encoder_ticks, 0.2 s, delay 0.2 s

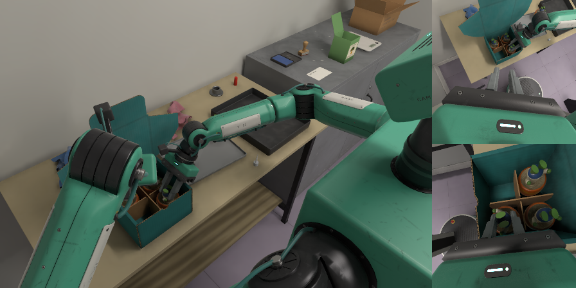R joints 71 16 -90 84 -92 51 -28, 584 120 105, -2 58 -82, 100 2 0, 31. L joints 49 67 -8 138 -85 98 26, 430 296 433, 47 -33 -82, -56 -83 1, 22. Torso joints 695. Base. Camera 31 467 906, 52 -52 -68, -68 -74 4
2856,2227,1023,3009,1001,2626,1730,31,2600,2806,1955,3613,1076,3167,2342,22,695,0,0,2048

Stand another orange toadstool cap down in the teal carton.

2845,2223,1018,2998,996,2617,1721,20,2600,2805,1955,3612,1075,3167,2341,22,695,0,0,2048
